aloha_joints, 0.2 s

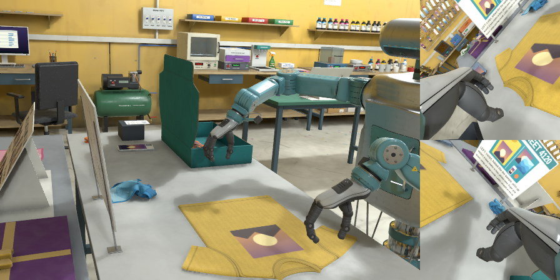R joints 101 63 -102 98 68 -49 38, 579 -341 113, 0 0 -100, 99 11 0, 49, tips 15 15 124, 21 79 126, 4 79 125. L joints 50 42 -27 105 46 -85 21, 564 275 126, -1 -1 -100, -98 19 0, 50, tips 15 -14 124, 21 -79 126, 4 -79 125. Torso joints 278. Base. Camera 1131 968 568, -35 -90 -27, -94 35 5
[0.870, 0.741, -0.478, 1.832, 0.795, -1.477, 0.371, 0.52, 0.015, -0.014, 0.124, 0.021, -0.079, 0.126, 0.004, -0.079, 0.125, 1.760, 1.105, -1.777, 1.705, 1.180, -0.854, 0.665, 0.51, 0.015, 0.015, 0.124, 0.021, 0.079, 0.126, 0.004, 0.079, 0.125, 0.278, 0.000, 0.000, 0.000]

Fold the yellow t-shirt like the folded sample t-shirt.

[0.926, 0.633, -0.549, 1.708, 0.687, -1.445, 0.397, 0.52, 0.015, -0.014, 0.124, 0.021, -0.079, 0.126, 0.004, -0.079, 0.125, 1.749, 0.965, -1.808, 1.644, 1.107, -0.851, 0.814, 0.51, 0.015, 0.015, 0.124, 0.021, 0.079, 0.126, 0.004, 0.079, 0.125, 0.279, 0.000, 0.000, 0.000]
